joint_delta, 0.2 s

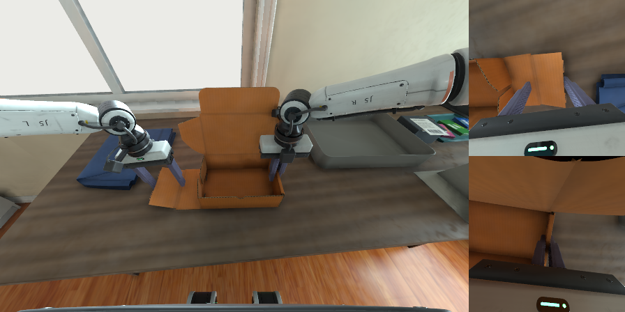R joints 113 27 -126 100 -73 63 -119, 459 -136 843, 1 0 -100, 3 -100 0, 9. L joints 110 49 -124 107 -78 63 -127, 441 222 830, 0 -12 -99, -4 99 -12, 85. Torso joints 308. Base. Head 0 47. Camera 149 0 1277, 68 0 -73, 0 -100 0

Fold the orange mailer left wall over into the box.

R494500500496503497495491 L508520524506531499482499 B500500500 E499499
